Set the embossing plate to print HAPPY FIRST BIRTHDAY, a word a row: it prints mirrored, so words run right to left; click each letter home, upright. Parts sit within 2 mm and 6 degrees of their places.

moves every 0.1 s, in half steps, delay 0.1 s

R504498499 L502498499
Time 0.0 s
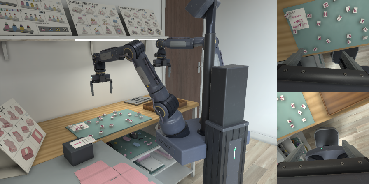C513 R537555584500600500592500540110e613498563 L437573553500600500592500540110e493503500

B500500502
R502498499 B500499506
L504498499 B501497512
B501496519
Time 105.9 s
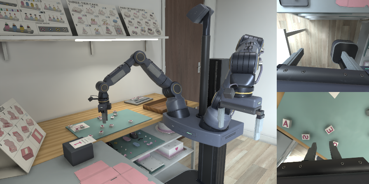C513 R439617539501600500510500599036e497518578 L579573399500600500442500582110e620503465

R479532437498512501500
R487522462498508501500
hold
hold
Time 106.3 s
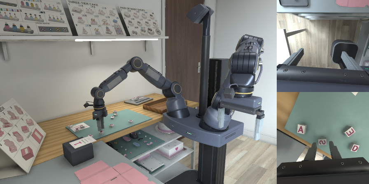C513 R435623527500600500518500598036e492527568 L579573399500600500442500582110e620503465

hold
hold
R500510500500502500500
R500520500500504500500
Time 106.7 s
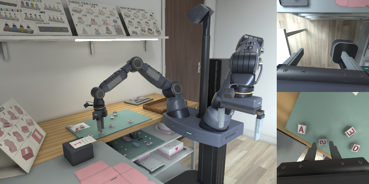C513 R435623527500600500518500598036e492527568 L579573399500600500442500582110e620503465

R500526503
R500522503
R501514502
hold
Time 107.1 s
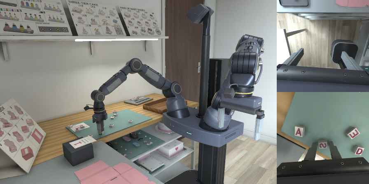C513 R435628527500600500520500598036e490530567 L579573399500600500442500582110e620503465

hold
R501498502500500500464
hold
hold
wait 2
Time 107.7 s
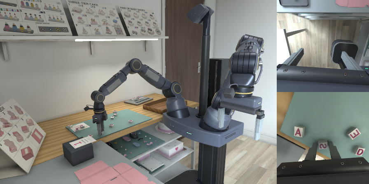C513 R435628527500600500520500598026e490530566 L579573399500600500442500582110e620503465

hold
R501496502
R501478502
R502456506
R511438530500496500500
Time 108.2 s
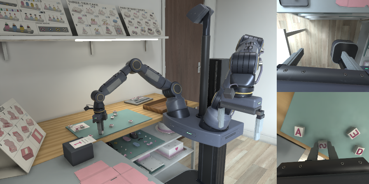C513 R435627527500600500520500598025e491529567 L579573399500600500442500582110e620503465

R520434559500490500500
R528456588500486500500 L503498503
R533484604500484500500
R534498612500482500500
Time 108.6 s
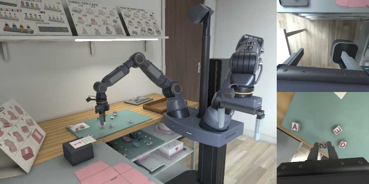C513 R439616538500600500514500599025e497520576 L579573399500600500442500582110e620503465

R537500615502480499500
R538500613502480499500
R537498612500482500500
R535498613500482500500
